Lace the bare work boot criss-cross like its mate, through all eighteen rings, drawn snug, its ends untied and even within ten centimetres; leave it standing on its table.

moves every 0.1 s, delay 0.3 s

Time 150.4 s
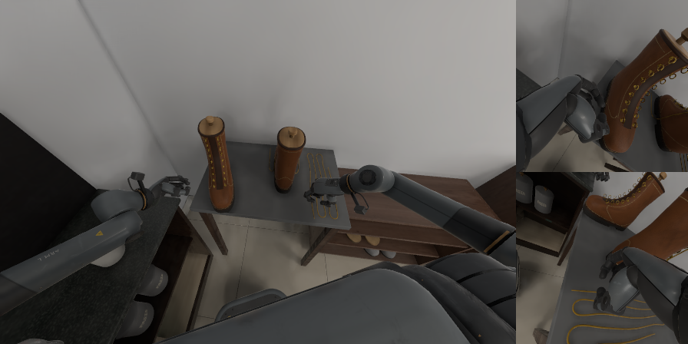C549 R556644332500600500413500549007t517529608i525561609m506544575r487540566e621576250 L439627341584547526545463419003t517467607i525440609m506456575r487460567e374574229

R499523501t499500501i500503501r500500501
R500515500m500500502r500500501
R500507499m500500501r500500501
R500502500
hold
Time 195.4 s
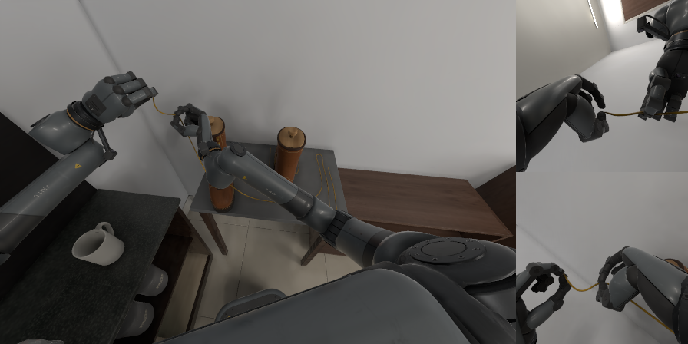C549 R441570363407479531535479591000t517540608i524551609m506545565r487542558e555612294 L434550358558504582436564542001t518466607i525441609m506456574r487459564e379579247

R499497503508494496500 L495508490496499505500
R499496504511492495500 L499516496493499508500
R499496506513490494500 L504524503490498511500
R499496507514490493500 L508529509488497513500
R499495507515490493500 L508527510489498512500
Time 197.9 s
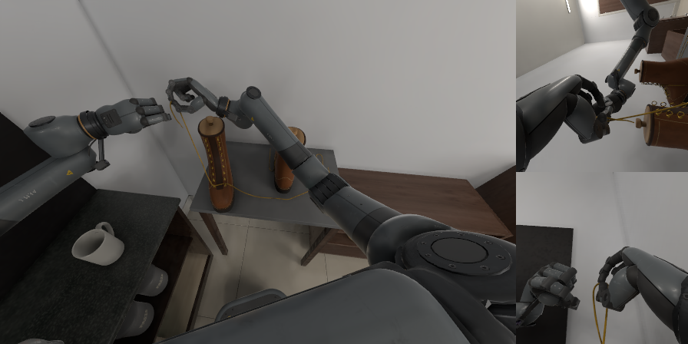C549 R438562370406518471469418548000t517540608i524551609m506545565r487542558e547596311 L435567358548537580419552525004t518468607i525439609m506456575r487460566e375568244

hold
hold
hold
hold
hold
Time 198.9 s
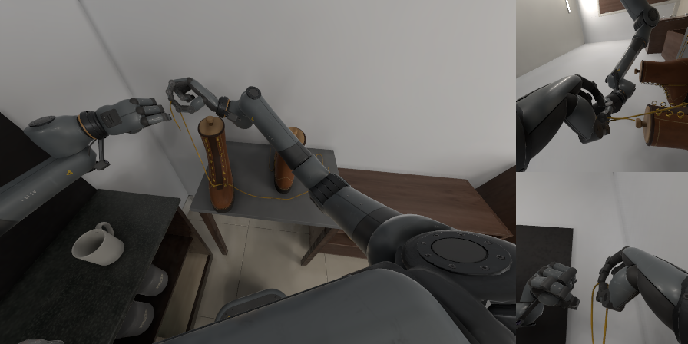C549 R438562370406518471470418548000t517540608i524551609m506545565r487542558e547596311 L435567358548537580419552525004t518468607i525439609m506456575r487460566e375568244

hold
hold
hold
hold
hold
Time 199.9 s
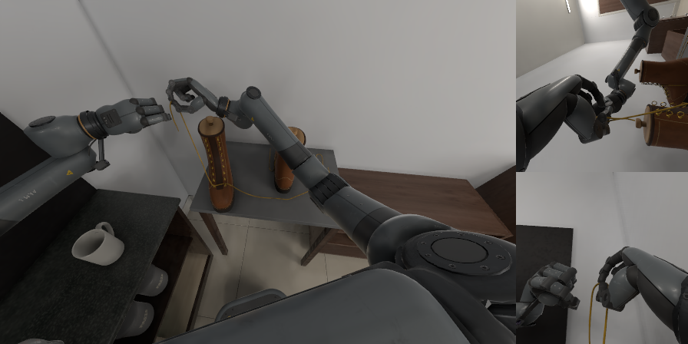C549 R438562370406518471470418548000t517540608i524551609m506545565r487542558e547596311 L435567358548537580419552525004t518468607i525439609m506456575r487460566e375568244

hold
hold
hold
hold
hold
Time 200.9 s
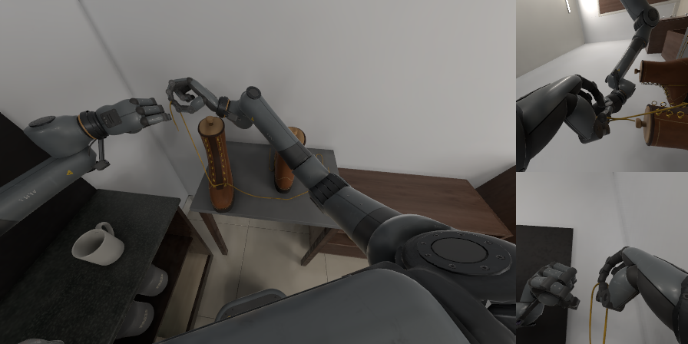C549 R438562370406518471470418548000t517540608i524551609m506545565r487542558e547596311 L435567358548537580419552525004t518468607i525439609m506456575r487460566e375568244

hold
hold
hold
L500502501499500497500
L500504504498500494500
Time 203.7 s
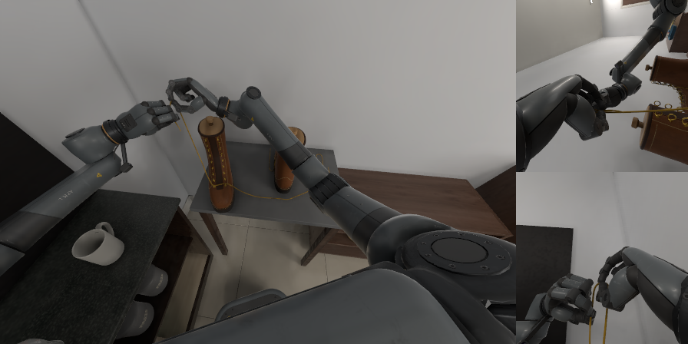C549 R438562370406518471470418548000t517540608i524551609m506545565r487542558e547596311 L438573366554531578431569520000t518462608i524447609m506456575r487460566e380578250

Lt500497498i500503498
Lt501495497i500505497m500500497r500500497
hold
Lm500500497r500500497
L501499499m500500497r500500497
L502499498m500500497r500500497
L504498498m500500497r500500497
L505497498m500500497r500499497
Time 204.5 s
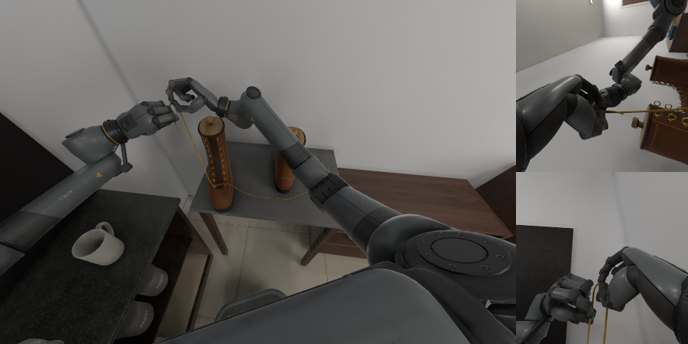C549 R438562370406518471470418548000t517540608i524551609m506545565r487542558e547596311 L438573366554531578431569520000t517460608i524450609m506456571r487460563e380578250

L505497497m500500497
L503498497m500500497
Lm500499498r500499499
hold
hold
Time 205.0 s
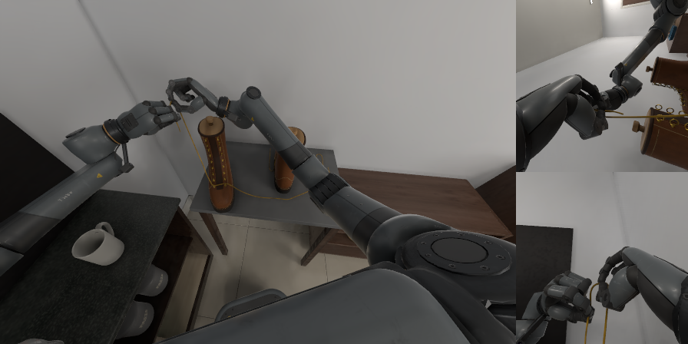C549 R438562370406518471470418548000t517540608i524551609m506545565r487542558e547596311 L440572365554531578431569520000t517460608i524450609m506456567r487459559e380578249

Rt501504498i500497498
Rt500500498i500502499m500499504r500499504
Rt500495499i501507500m500500506r500498507
Rt500493500i501508500m500500506r500498507
Rt501493500i501508500m500500506r500500505
Ri500504500
Rt500498500
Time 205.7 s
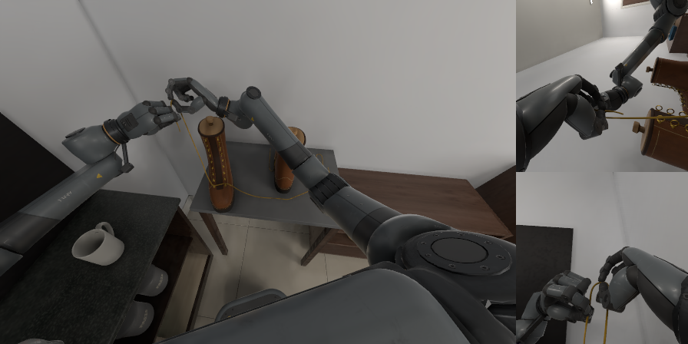C549 R438562370406518471470418548000t517537607i525555609m506544570r487540563e547596311 L440572364554531578431569520000t517460608i524450609m506455565r487458558e380578249

hold
hold
Rt500501500
R501500500501500499500
R503500501501500498500i500499500
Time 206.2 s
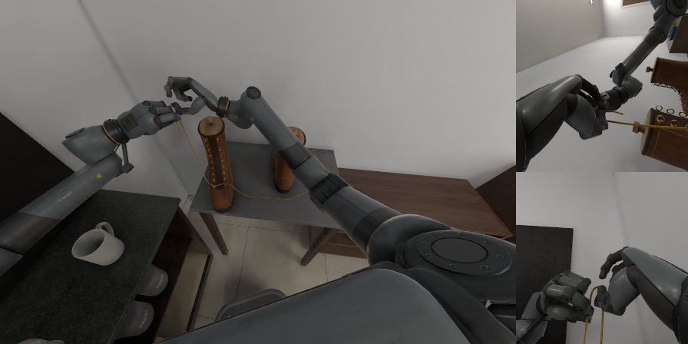C549 R438562370406518471470418548004t517532608i525561609m506544575r487541566e547596311 L440572364554531578431569520000t517460608i524450609m506455565r487458558e380578249

R504499501501500497500 Le497492501
L501499500e493482500
Le492476501
Le493475501
Le494475501
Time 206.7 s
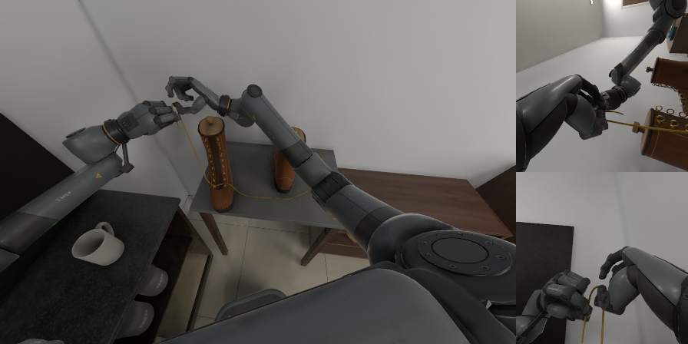C549 R439562371407521471467418547003t517533608i525560609m506544575r487541566e549595312 L440572364554531578431569520000t517460608i524450609m506455565r487458558e379577249

L500501499e495476501
Le496476502
R501500500 Le498478504
R507500502502500495500 L500501500
R514500504503500489500 L500502499500499499500
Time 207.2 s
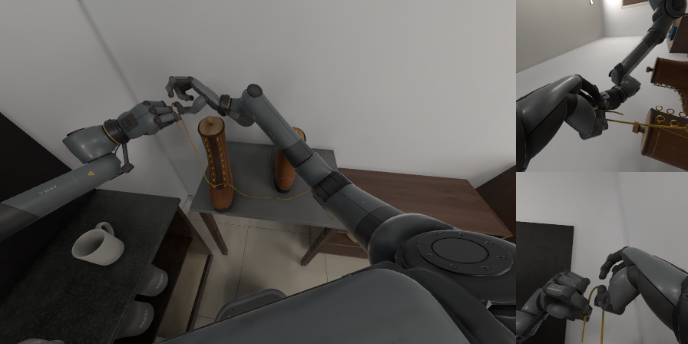C549 R439562371407521471467418547003t517533608i525560609m506544575r487541566e549595312 L440572364554531578431569521000t517460608i524450609m506455565r487458558e376564250

R517501505503501487500 L499509496500496496500
R516500504502502488500 L497514493500493493500
R512501501500505492500 L495520490500490490500
R508501498498507496500e525492501 L495523489499488487500
R506503496496507498500 L495525488499487486500
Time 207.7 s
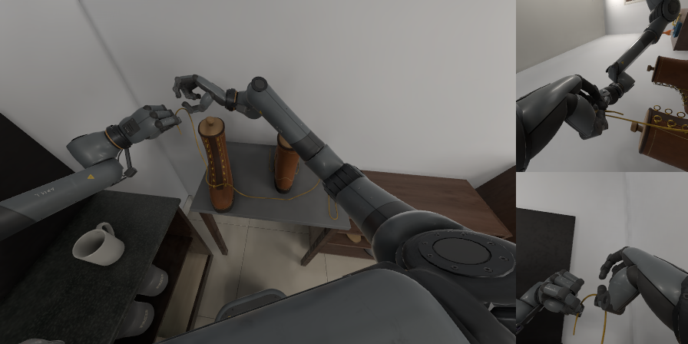C549 R445564372411536473455423545003t517533608i525560609m506544575r487541566e556591314 L439575363552529580433572518000t517460608i524450609m506455565r487458558e375561249

R507504494496507499500 L495524489499486487500
R508505493495508500500 L496524489498486487500e508533476
R510505492495508501500 L496523489497487487500
R510505489496507501500e531471501 L497521490497487488500
R508506486496505501500e531442508 L497521491497487488500
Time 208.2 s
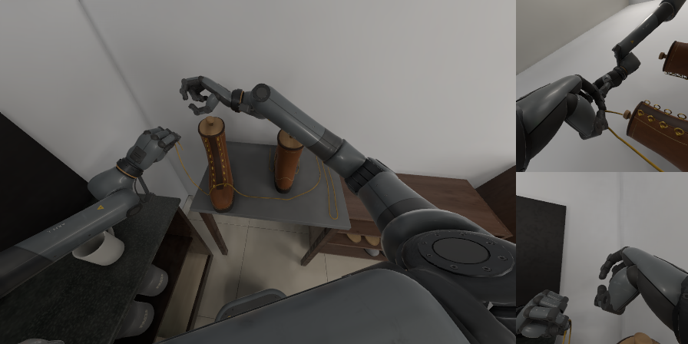C549 R449565371410540482457428555003t517533608i525560609m506544575r487541566e569586315 L436587358538520590450586502000t517460608i524450609m506455565r487458558e376576236

R511507487495505501500e526429508 L497521491496488488500
R516508490494507501500e522442500 L498521491494487488500
R518509487494506501500e516462495 L500521490492487489500
R518511486494506501500e515478492 L502521490491488489500e526528477
R518511485495506501500 L502520492491488489500
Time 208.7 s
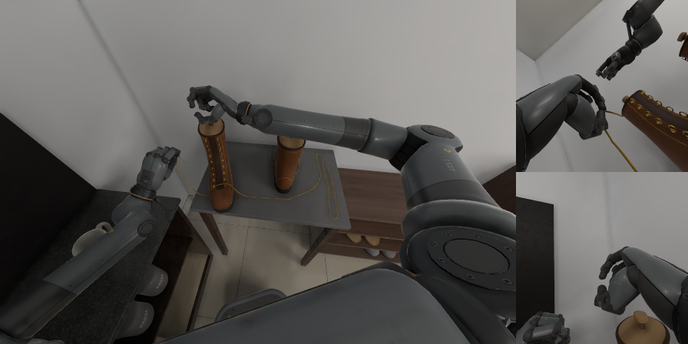C549 R455569365408537490466433566003t517533608i525560609m506544575r487541566e586563316 L433599353520520596473595486000t517460608i524450609m506455565r487458558e383594224

R519512484494506502500 L502521492490488490500
R520513483494505502500 L503521492489489490500
R521513482494505502500 L503520492489490489500
R522514482494505502500 L503521492488490489500
R521517484494505503500 L503521492488489490500
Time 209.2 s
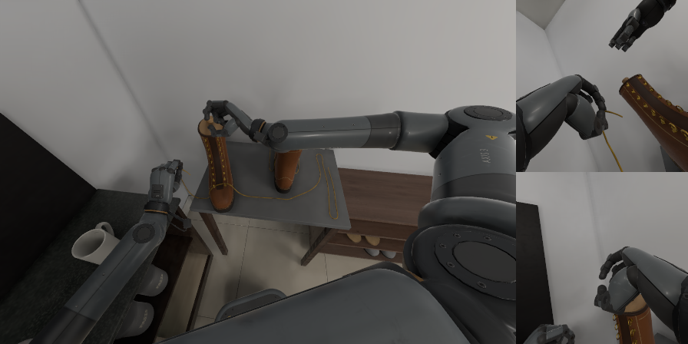C549 R466575358406533498477441577003t517533608i525560609m506544575r487541566e594550311 L433611348504535594498594465000t517460608i524450609m506455565r487458558e397608212

R518522488493505503500 L503520493488490490500
R514527493493505503500 L503518495487490490500
R509533499493505503500 L506513498487490490500
R506537503493505504500 L510508500488491490500
R505540505493505504500 L514503503488491489500
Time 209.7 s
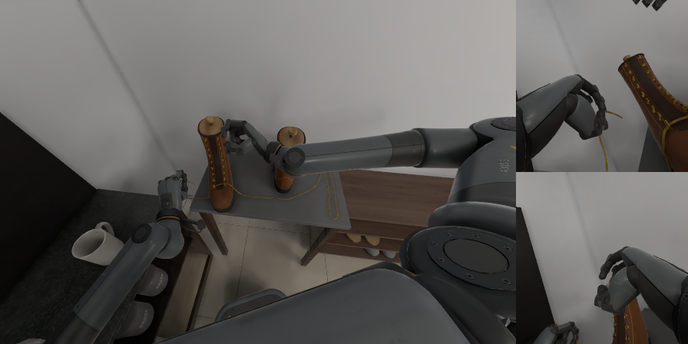C549 R477584350404529504489449585003t517533608i525560609m506544575r487541566e603551304 L434623344495555584525582448000t517460608i524450609m506455565r487458558e400611211

R505543506493505504500 L518499505487491489500
R504543507493506504500e491528502 L520496506487491490500
R504543507493505503500e490527501 L520495507487491490500
R502539506495504502500e491524500 L521495508488493490500
R501534504497503502500e490524499 L521496509489494492500
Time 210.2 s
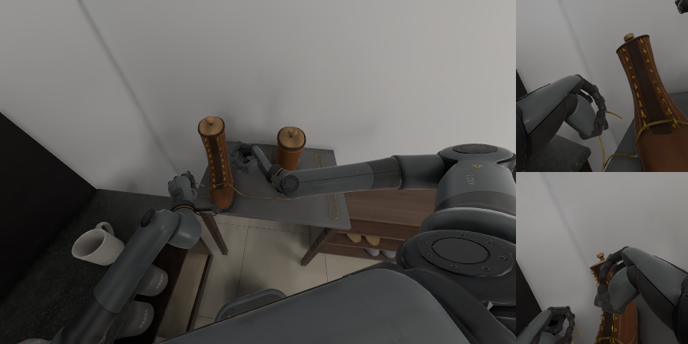C549 R480606352403523510501461592003t517533608i525560609m506544575r487541566e602564303 L442626344495574567550560437000t517460608i524450609m506455565r487458558e405615219

R499528503498502501500e491519499 L521498509492496495500
R499525503e491516500 L520500509496498497500
R498522502e491514500 L516501507
R497522501e491514500 L511502505
R498518501 L506500503
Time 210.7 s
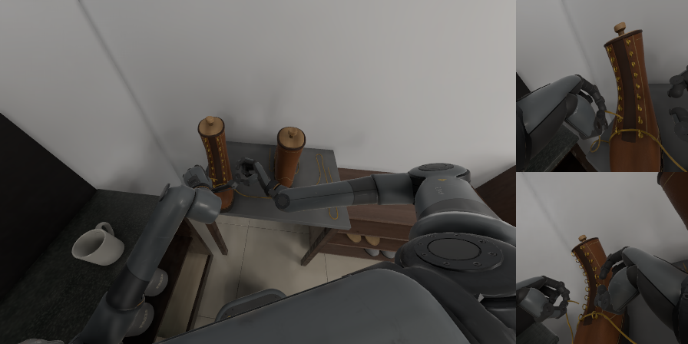C549 R481625354403520514507467594003t517533608i525560609m506544575r487541566e596577303 L453625348499586551564540434000t517460608i524450609m506455565r487458558e418620234

R499514501
R499508501 L500500500
R500504501
hold
hold
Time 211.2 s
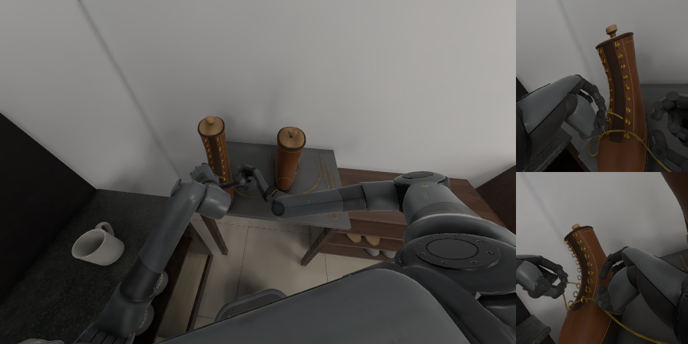C549 R480634355403520514507467594003t517533608i525560609m506544575r487541566e592584303 L457626350500586551565539434000t517460608i524450609m506455565r487458558e422621238

L499500500499497499500
L498501500497494498500
L497501500494491497500
L495502500493488497500
L494503500493486496500
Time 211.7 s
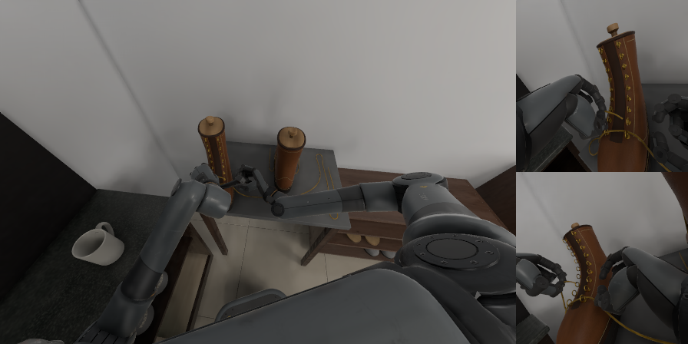C549 R480635356403520514507467594003t517533608i525560609m506544575r487541566e592585303 L457626350499587550567538436000t517460608i524450609m506455565r487458558e423621239

L495504500493487496500
L498505501495492498500
L500506502497496499500
L500506502499498500500
L500505502
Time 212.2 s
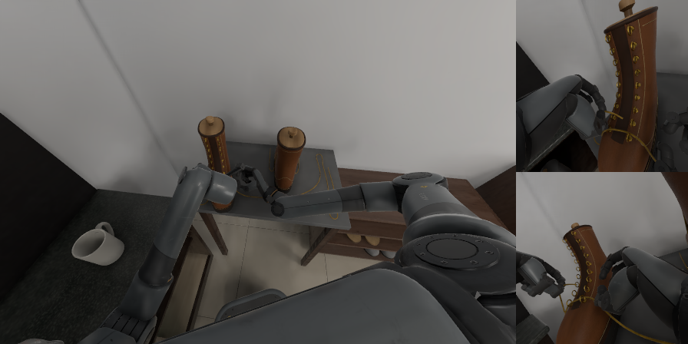C549 R480635356403520514507467594003t517533608i525560609m506544575r487541566e592585303 L454628350496592538582525448000t517460608i524450609m506455565r487458558e431621244

hold
L501501501
hold
L500500500
hold
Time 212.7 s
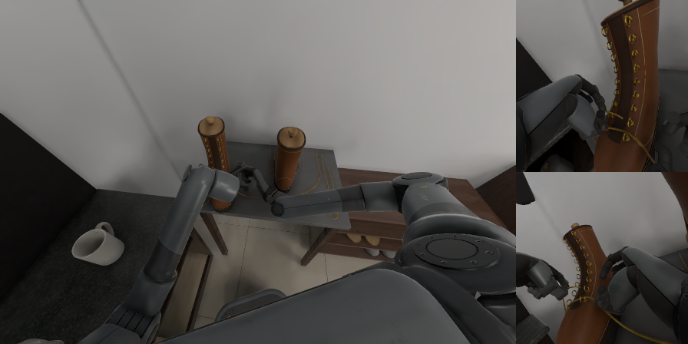C549 R480635356403520514507467594003t517533608i525560609m506544575r487541566e592585303 L455630351495593537583525450000t517460608i524450609m506455565r487458558e433621246

hold
L500499500498501501500
L500498501495503503500
L500496503492506505500
L499495504491507506500
L500496503492506506500
L501498502493505504500
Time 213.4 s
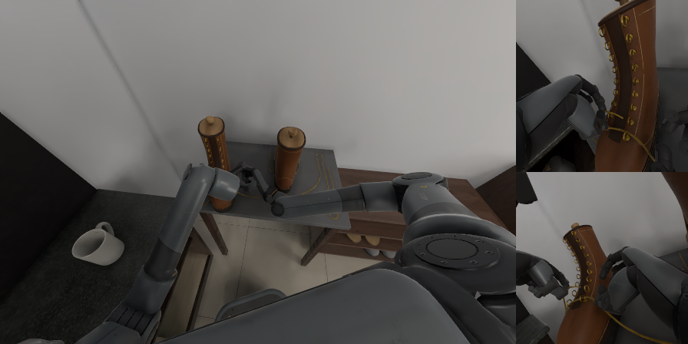C549 R480635356403520514507467594003t517533608i525560609m506544575r487541566e592585303 L455630351493594534581525447000t517460608i524450609m506455565r487458558e433621247

L502499502496503502500
hold
hold
L500501500
hold
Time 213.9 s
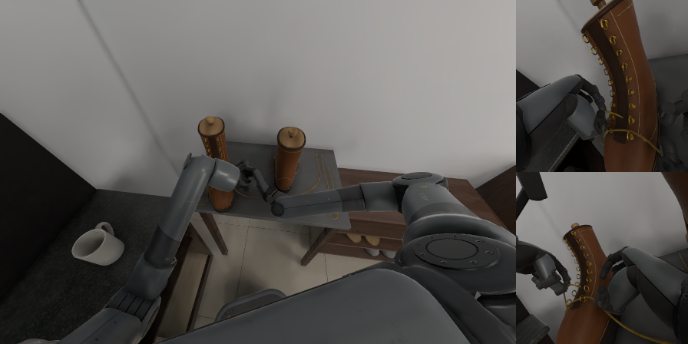C549 R480635356403520514507467594003t517533608i525560609m506544575r487541566e592585303 L455629352488597522574524436000t517460608i524450609m506455565r487458558e432618253

L500500500
hold
R500499500500499498500 L501500500500500501500
R499499501499498494500 L502501500
R499498502498496489500 L503501501
R499497503498495486500 L503501501500500501500
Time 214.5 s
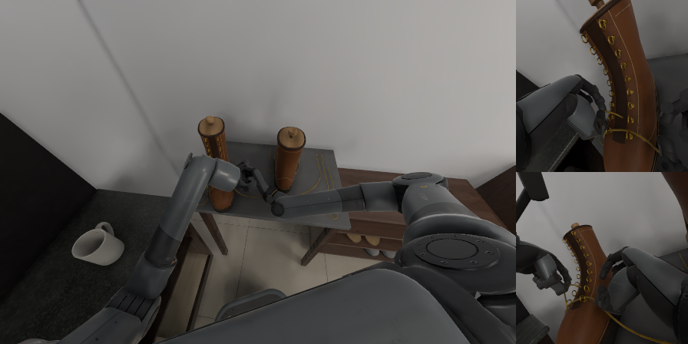C549 R480635356403520514507467594003t517533608i525560609m506544575r487541566e592585303 L455629352488597522573524436000t517460608i524450609m506455565r487458558e432618253

R498497502498494484500 L504502501
R498497502498494483500 L504503500
R499497502498495485500 L503502500
R499498502498496489500 L503503500
R500499501499497493500 L504503501500500499500
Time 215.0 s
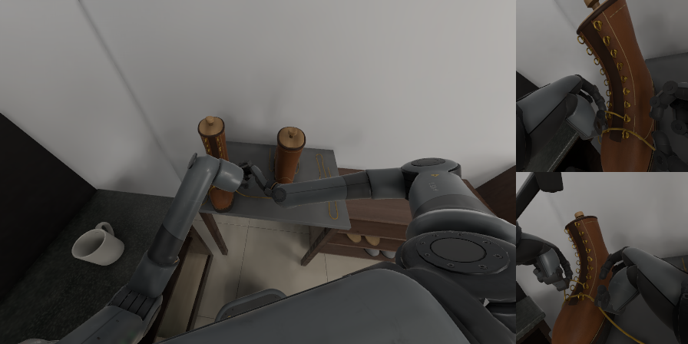C549 R479635356408539507494471595003t517533608i525560609m506544575r487541566e593575307 L456630352486597522573525436000t517460608i524450609m506455565r487458558e433618254

R500499501499498496500 L504504501500501498500
L504505501500502496500
R500500500 L505505500501502495500
L505504501501502494500
L504504501501502494500t501497498i500503498
